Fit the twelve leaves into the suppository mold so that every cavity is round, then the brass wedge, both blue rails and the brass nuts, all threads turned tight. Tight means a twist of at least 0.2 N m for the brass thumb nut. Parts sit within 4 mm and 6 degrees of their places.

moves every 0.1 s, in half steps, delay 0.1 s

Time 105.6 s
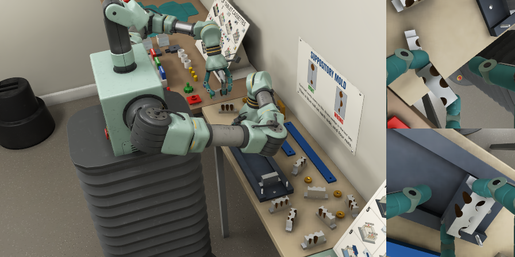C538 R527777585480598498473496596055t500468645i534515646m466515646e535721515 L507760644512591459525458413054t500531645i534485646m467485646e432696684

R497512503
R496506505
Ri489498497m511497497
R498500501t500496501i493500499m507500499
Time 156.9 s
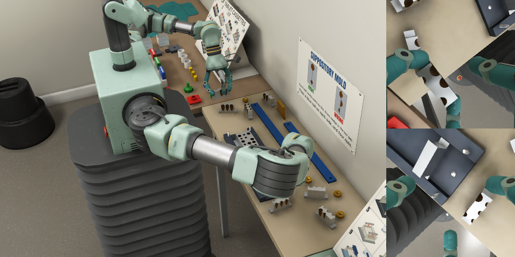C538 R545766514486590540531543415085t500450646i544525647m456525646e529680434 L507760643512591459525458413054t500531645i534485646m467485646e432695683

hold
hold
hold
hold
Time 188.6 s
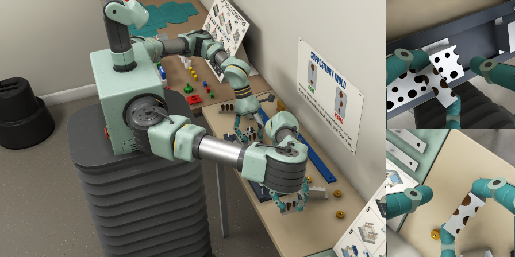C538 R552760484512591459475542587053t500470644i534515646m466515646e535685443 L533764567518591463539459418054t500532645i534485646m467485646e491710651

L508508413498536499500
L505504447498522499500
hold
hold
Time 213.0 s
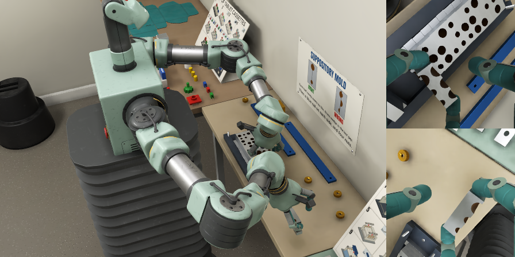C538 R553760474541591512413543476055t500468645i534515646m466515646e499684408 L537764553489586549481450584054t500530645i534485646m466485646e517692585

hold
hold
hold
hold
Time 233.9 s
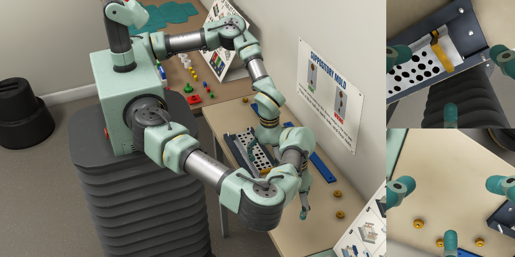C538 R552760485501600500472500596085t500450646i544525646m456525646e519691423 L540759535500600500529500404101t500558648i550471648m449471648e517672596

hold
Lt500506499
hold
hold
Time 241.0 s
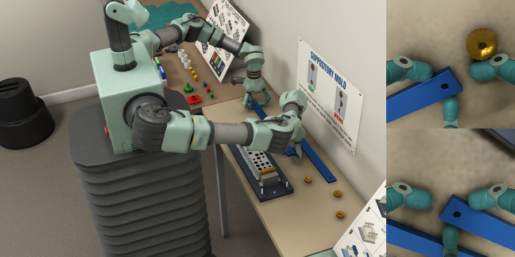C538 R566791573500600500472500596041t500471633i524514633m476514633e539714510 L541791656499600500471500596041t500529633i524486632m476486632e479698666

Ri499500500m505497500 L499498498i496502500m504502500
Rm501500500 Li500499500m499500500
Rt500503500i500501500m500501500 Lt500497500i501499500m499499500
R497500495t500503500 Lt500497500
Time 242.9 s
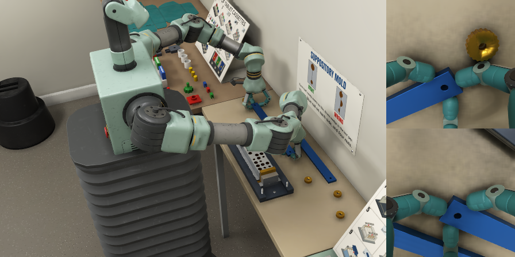C538 R566791573500600500471500596027t500487632i523513632m479512632e539714510 L541791656500600500471500596028t500514632i522487632m478487632e479698666

hold
Li489505494
R497496497i488496494 L499494498
R497494497 L499492498t500496498m511503495
R497492497 L499490498i489503495
R499490498 L499488498
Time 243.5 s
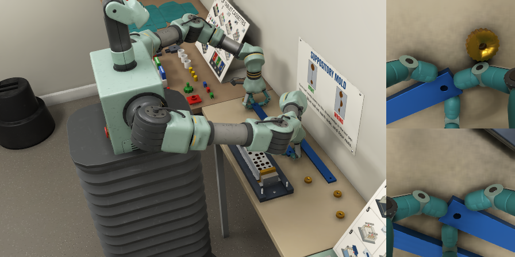C538 R566791573500600500472500596025t500487631i523512632m479511632e539714509 L541791656500600500471500596025t500512631i522490632m478490632e479698666

R499484498 L497484497
R499478498 L497478497m511503494
R497468497 L497468497t500497498
R497458497 L499458498i488503494
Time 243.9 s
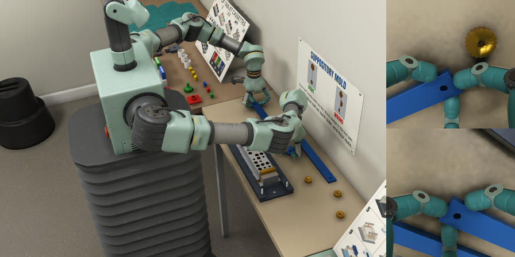C538 R566790573500600500472500596025t500487631i523512632m479510632e540713509 L541789656500600500471500596025t500512631i522489632m479489632e479697666

R499446498 L497448497
R497440495 L497440495i488502494
R494438484i488497494m512497493 L495436482
R491440466 L491438466
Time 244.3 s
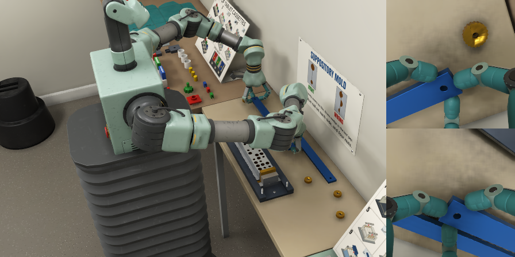C538 R566782573500600501471499596025t500487631i523512632m479510632e541710508 L541782656500600500471500596025t500512631i522489632m478489632e478693668

R486444440 L486442438
R480448415500502500500 L481448413m512502494
R474464387 L477462385500502500500
R469478367 L473476368
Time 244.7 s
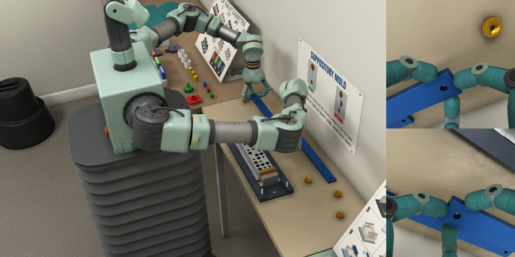C538 R564774565500600501472500596025t500488631i523512632m479511632e544705499 L539774648500600500471500596025t500512631i522489632m479489632e477688669

R467490353 L469488354e539496472
R466494351 L468494349t500498499
R465496359 L469496360i487502494
R469498375 L472496373
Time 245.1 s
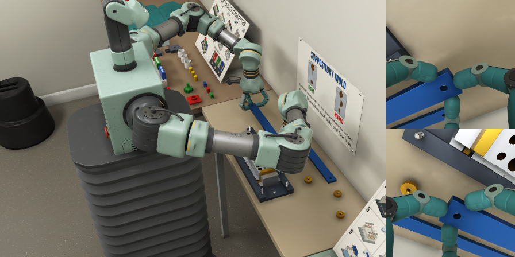C538 R559773543500600501472499596025t500488631i523511632m479511632e544703477 L535773626500600500472500596025t500512631i522489632m478490632e481687666

R474498401t500504498i487497494m513497493 L478496400m512502493
R480498426 L483496427
R486498454 L488496455
hold
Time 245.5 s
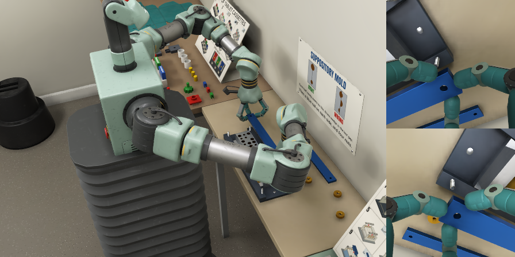C538 R556773528500600501472499596025t500488632i523512632m479510632e541702461 L532772611500600500472499596025t500512631i522489632m478489632e487688660

Li487502493m513502493
L497498497
hold
hold
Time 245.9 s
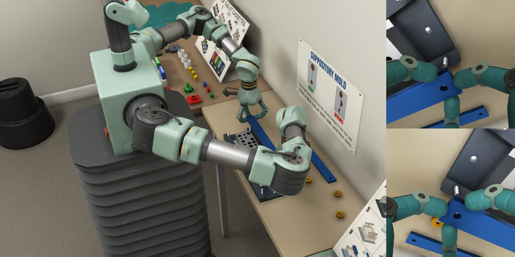C538 R555773526500600500472500596025t500488632i523512632m479511632e540702458 L531773609500600500472500596025t500512631i522489632m478489632e489688659

R498510501 L498510499
R499522502498500499500 L498522501
R499532504m514497492 L498532501t500499499i486501493
R499532502t500503498i486497493 L498534501
R498524501 L498526499
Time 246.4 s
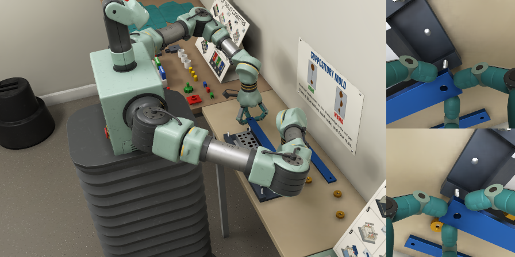C538 R556776526500600500472500596025t500487632i523512632m479511632e540705459 L531776610500600500472500596025t500512631i522489632m478489632e489691659

R494516498 L494518498
R492508498
R492502498 L493502496
R494500498 L492500498t500499500
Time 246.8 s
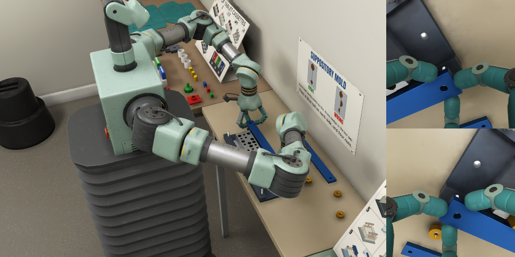C538 R555779526500600500472500596025t500487632i523512632m479511632e539706459 L531779610500600500472500596025t500513631i522489632m478489632e489693659

R496500501m514498492 L494502498
R496504501 L496504499
R496506501 L498506499
R496506499 L498506499
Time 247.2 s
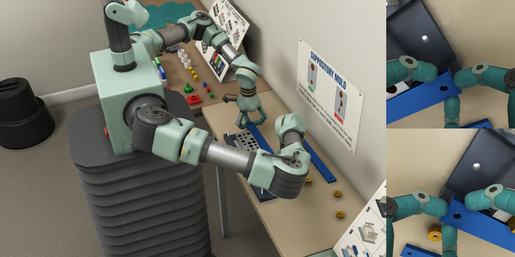C538 R555780526500600500472500596025t500487632i523512632m479511632e539706459 L531780609500600500472500596025t500513631i522489632m478489632e489693659

R498506499 L499506498
hold
hold
hold
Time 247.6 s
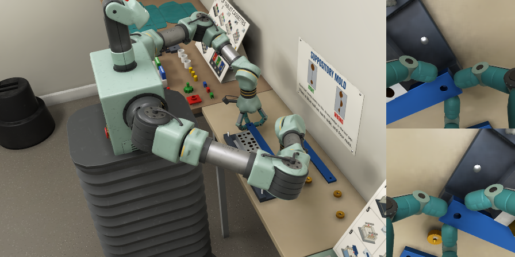C538 R555781526500600500472500596025t500487632i523512632m479511632e539707459 L531782609500600500472500596025t500513632i522489632m478489632e489694658

L498496499
Ri486498493
Rt500503499
hold
R496502501 L496502499m514502493
R496508501 L496510501498500499500
R496516501 L496516501
R498520501t500502498 L498520499m513501493
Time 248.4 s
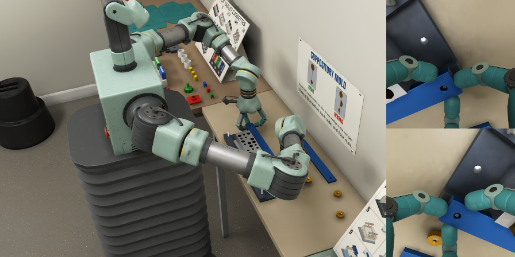C538 R555782526500600500472500596025t500487632i523512632m479511632e539708459 L531782609500600500472500596025t500513632i522489632m478489632e489695659

R498518501 L498518499t500499500
R498514499502502501500t500502499i490497495m510497495 L498514499t500499500i489501495m510502495
Rt500501500i496499499m504500499 Lt501500500i496500498m504500498
Rt500499500i501500500m499500500 Lt500501500i501500500m499500500
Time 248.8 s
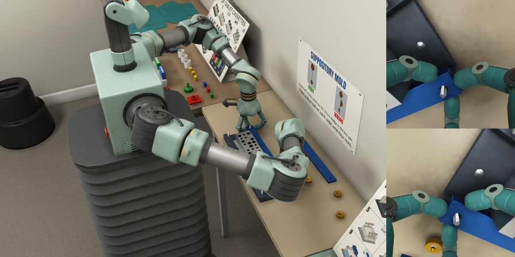C538 R555786526500600500473500596025t500487632i523512632m479511632e538710460 L531786610500600499472501596025t500513632i522489632m478489632e488697658

Rt500498500i502501500m498501500 Lt500503500i502499500m498499500
Rt500496500i503502500m497502500 Lt500504500i503498500m497498500
Rt500496500i504503500m496503500 Lt500505500i504497500m496497500
Rt500485502i505504503m494505501 Lt500513502i505496502m495496502
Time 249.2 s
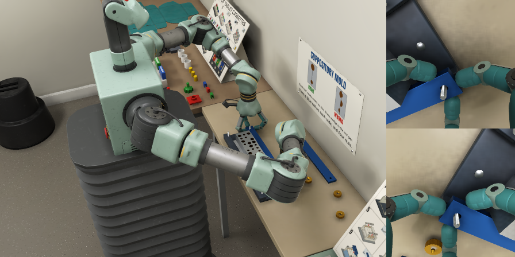C538 R555786526500600501473499596030t500485632i525513632m477512632e538710459 L531786610500600499472501596031t500516632i524488632m476488632e488697658

Rt500483502i503503501m497503500 Lt500512501i502497501m497497501
Rt500487500i499501500m500501500 L496498499i499499500m501499500
Rt500497499i497499499
hold
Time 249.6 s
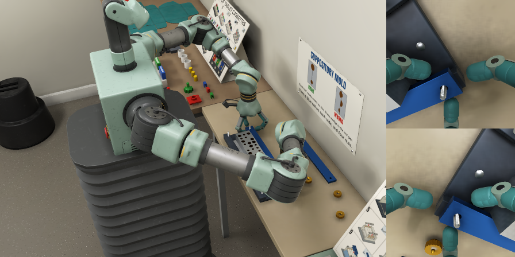C538 R555786526500600500473499596046t500469633i528516634m473515633e538710459 L531786610500600499472501596044t500528633i527485633m473485633e488697658

L498498499m501500500
Rt500501500
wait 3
L498496499
R498496501
L498494499
R498494501
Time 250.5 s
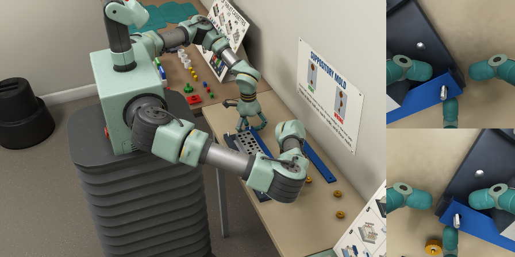C538 R555786526500600500473499596043t500471632i525514633m475514632e538710459 L531786610500600499472501596042t500529633i526486632m475485632e488697658

hold
R498494499 L498494499
R496492499 L498492499
R496482499 L498482499e504482499
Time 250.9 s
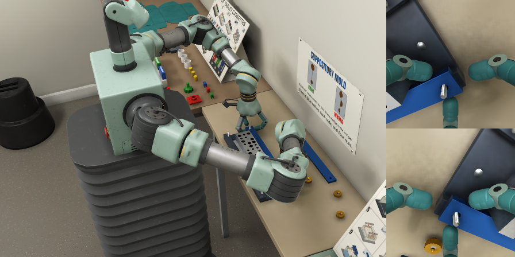C538 R555785526500600500473499596043t500471632i525514633m475514632e538710460 L531785610500600499472501596042t500529633i526486632m475485632e488697658

R498468499t500497501i503502501m497502501 L496468499t500504500i503498501m496498501e504474501
R498450499t500494506i511506511m490506511 L498450499t500507506i510494511m489494511
R500436500t500481514i514508512m487508512 L500434500t500518513i513492512m487493512
R505434504500498500500t500477512i519511510m481511511 L520416502498504499500t500516513i511493511m489494511
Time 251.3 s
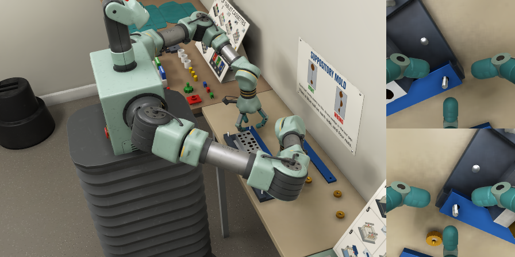C538 R555780526500600501473499596061t500464639i534520642m466519641e539707459 L531780609500600499472501596061t500537639i534481641m466480641e488692659

R514438508500496500500t500473508i520512505m479512506 L546410505496508499500i508495506m493496506
R522446510502494501500 L590424507492514498500i504498503
R527450514502492501500 L629448508488520497500t500501500
R534460518504492501500t500497499e513470520 L654476508487524496500m499499500
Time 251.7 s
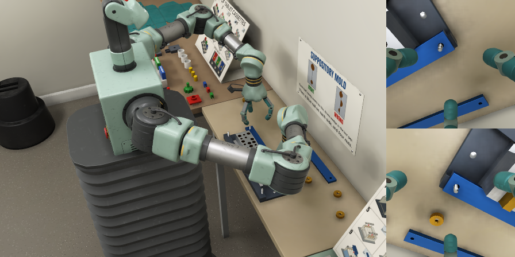C538 R557772528500600501471499596106t500438648i552530647m447530647e540703459 L539769610500600497477503597080t500548647i542476647m459476647e489687659

R542470522506490502500 L662494509485526496500
R551480527506488502500 L641520509487524496500
R556486530506486502500 L612540507488518497500
R561490534506484502500 L569542505494512498500
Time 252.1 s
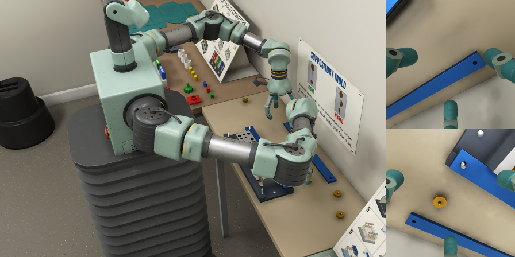C538 R565768532498600504465496594110t500437647i554531647m446531647e542698463 L565770611500599489490511599080t500548647i542476647m458476647e501690644

R563492535506484502500 L535528502497506497500
R562496536508484502500
R560498536508486502500
R561502534508486502500
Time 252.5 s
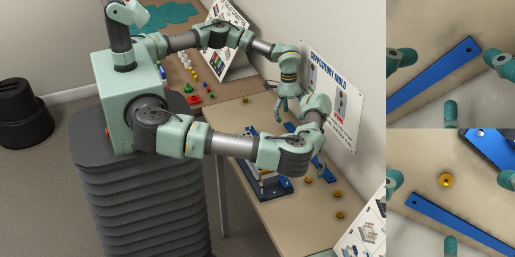C538 R574767536496600506458493591110t500437647i554531647m446531647e544698469 L569773612501599487493513599081t500548647i542476647m458476647e504694640

R557506533506486502500
R549514526506488502500
R540520522504490499500
R531524517504492499500
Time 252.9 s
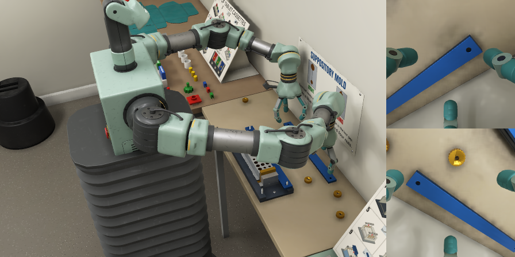C538 R582769541494599509452489587110t500437647i554531647m446531647e545698477 L569774612501599487493513599081t500548647i542476647m458476647e504694640

R527526516502494499500
R518520509502496501500
hold
hold
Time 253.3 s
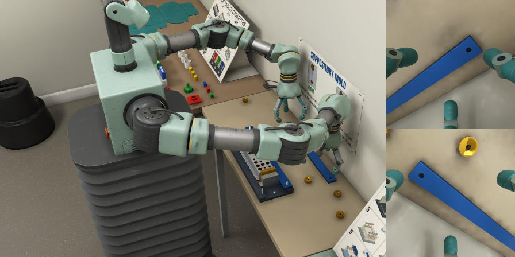C538 R587773544493599511449487585110t500437647i554531647m446531647e545701484 L569774612501599487493513599081t500548647i542476647m458476647e504694640

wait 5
R496496501 L496498501
hold
hold
hold
R496510501 L496512499502500501500
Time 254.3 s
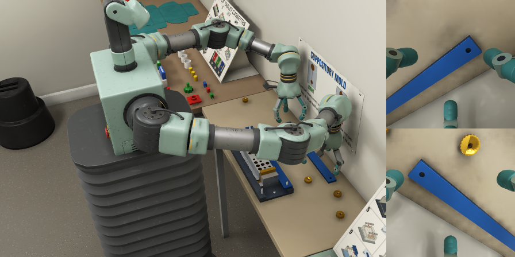C538 R587773544494599511449487585110t500437647i554531647m446531647e545701484 L569774612501599487493513599081t500548647i542476647m458476647e504694640

R496526501 L497526497
R496544501 L497542497
R496552499498498499500 L497550497
R496552499 L496552499
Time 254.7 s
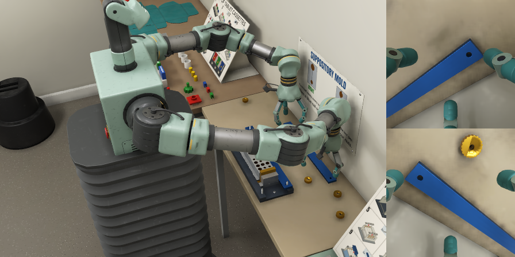C538 R587778544493599511449487585110t500437647i554531647m446531647e545704486 L569779612501599488493512599081t500548647i542476647m458476647e504697638

R498544499 L496546499
R496532499 L496532499
R496520501 L497520497
R495510505 L498510493
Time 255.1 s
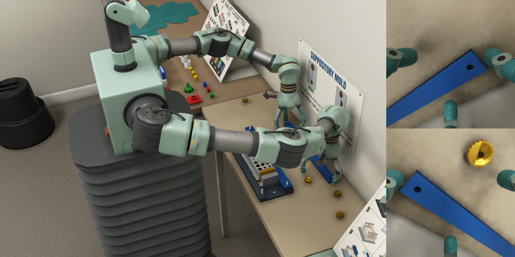C538 R587785544494599510448488585110t500437647i554531647m446531647e544708488 L569785612501599488493512599081t500548647i542476647m458476647e504701636

R493504509 L499504487
R492500512 L500500485
R492498512 L499498487
R490498512 L495498495
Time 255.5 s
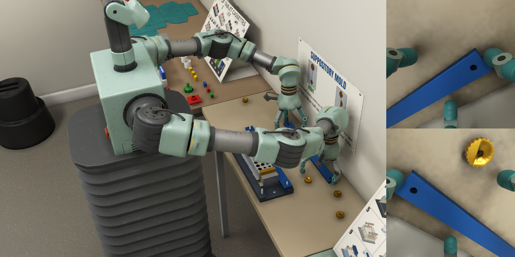C538 R586785545494599510449488585110t500436647i554531647m446531647e544708489 L570786610501599488493512599081t500548647i542476647m458476647e505702635

R488498513 L489498501
R482498520t500503500 L482498512
R476496526 L476498520t500498500
R470496533t500505500 L471498529
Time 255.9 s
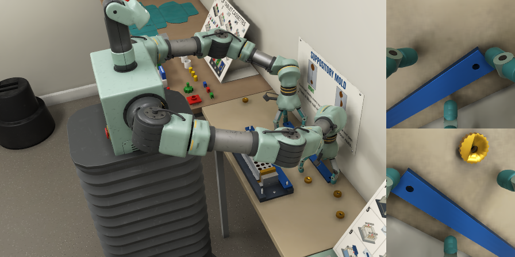C538 R585786547494599510449489585112t500433646i554531647m446531647e544709489 L569786610501599488493512599082t500550647i542476647m458476647e505702636

R467496536t500506501 L468498532t500497500
R465496536t500507501 L466498532
R465496534t500507501 L468498531
R471496529502500501500t500508501 L473498523t500496500
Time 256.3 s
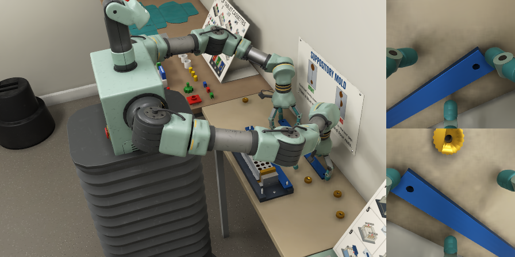C538 R581786553494599510449489585111t500434646i554531647m446531647e543709491 L564786616501599488493512599082t500549647i542476647m458476647e500701643

R477496523 L479498517
Rt500508501 L487498511t500496499
L492498506
R496496501t500508500 L494498507t500495499
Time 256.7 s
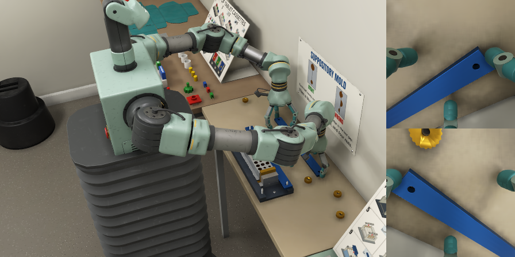C538 R578786555494599510449488585111t500436647i554531647m446531647e543709492 L562786619501599488493512599082t500550647i542476647m458476647e499701646

R497496495t500508500 L493496509
R498494491 L493494509t500495500
R499488489 L495490509
R498478491 L496478507
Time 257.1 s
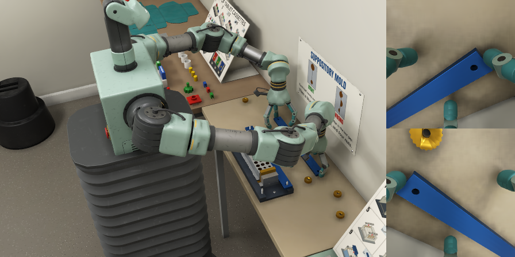C538 R578785554494599510449488585107t500441647i554531647m446531647e543709491 L561786620501599488493512599079t500546646i542476647m458476647e498700647

R498464493t500501500i497498500m502499499 L497464503t500499500i496502500m504502500
R497448495t500497500i490494500m509495499 L496446501t500501500i490506491m510506491
R497436495t500495500i490494500m509495500 L496434501502498501500i489506490m510506490
R502440494499504498500i490494500m510494500 L495428509506492502500t500502500i489506487m511506487
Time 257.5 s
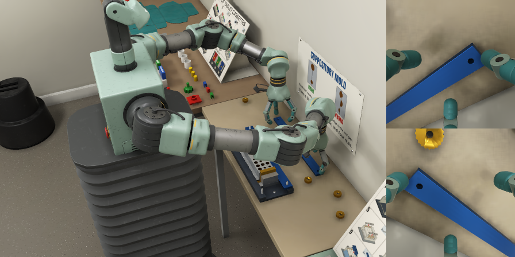C538 R579779554494599510449488585097t500440647i547527647m452528646e544706489 L561780621501599488493512599065t500546646i533481641m467481640e497696649

R503452490497508497500i490494498m511494499 L495430517510484501500t500495500i499500502m501501502
R504464487497510497500i490494495m510494497 L491450523512480501500t500489498i496502502m504502502
R505470483494512498500i490494492m510494493 L492478527514476502500t500493495i498501497m503502497
R505472483494512498500i488493488m512493487 L490514526513474504500t500493491i499501494m502501494
